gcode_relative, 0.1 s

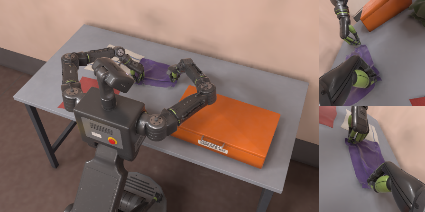R 591 -70 42, -2 1 -100, 57 82 0, 0, tips 13 44 124, 21 49 125, 4 50 125, -13 47 122, -27 48 109. L 534 136 16, -3 -4 -100, -22 97 -3, 0, tips 14 -37 125, 20 -49 125, 4 -49 126, -13 -47 122, -28 -49 109. Base. Camera -876 -674 1562, 61 29 -74, 41 -91 -2

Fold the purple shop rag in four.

T2 G91 G1 X-0.3 Y-0.1 Z0.8
